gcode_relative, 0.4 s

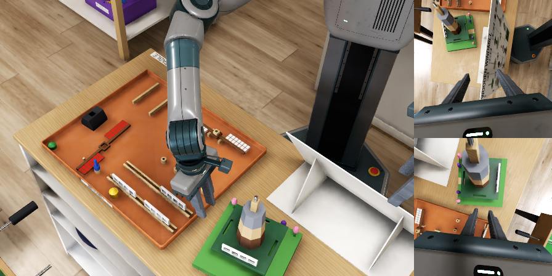R 775 -244 966, -3 17 -99, 98 -19 -6, 30. L 660 168 1131, -2 -22 -98, -99 12 0, 80. Base. Camera 1408 9 2042, -60 -24 -77, -38 93 1

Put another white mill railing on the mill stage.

T1 G91 G1 X-47.4 Y-70.0 Z-49.2 A-24.9 B3.5 C-5.7 S30.3
